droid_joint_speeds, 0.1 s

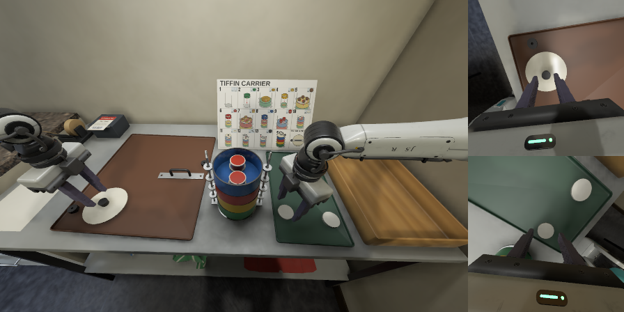R joints 98 44 -108 119 -91 76 -37, 382 -170 51, -1 0 -100, -93 -36 1, 66. L joints 110 78 -118 103 -87 81 -69, 409 434 68, 0 -1 -100, 100 -5 0, 42. Torso joints 380. Base. Head 0 45. Camera 151 0 502, 71 0 -71, 0 -100 0

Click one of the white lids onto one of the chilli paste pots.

[0.00, 0.00, 0.00, 0.01, -0.01, -0.01, 0.00, 0.49, 0.00, 0.00, 0.00, 0.00, 0.00, 0.00, 0.00, 0.67, 0.000, 0.000, 0.000, 0.00, 0.00, 0.00]
